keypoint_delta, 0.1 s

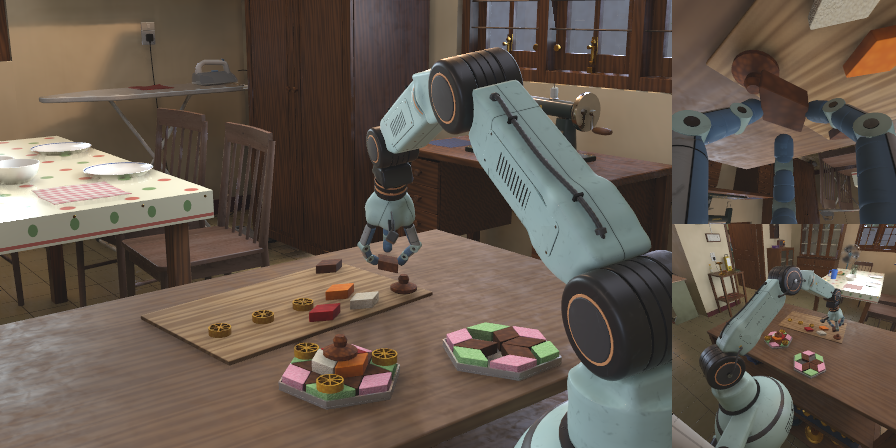R 95 467 1551, 0 91 41, -86 -21 46, 35, tips 0 -28 146, 23 16 147, -17 10 144. Base. Camera 551, 0 25 97, 100 1 0

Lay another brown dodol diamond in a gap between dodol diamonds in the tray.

R518493447501498497533505494t500506498i495491498m500500500 B500500500
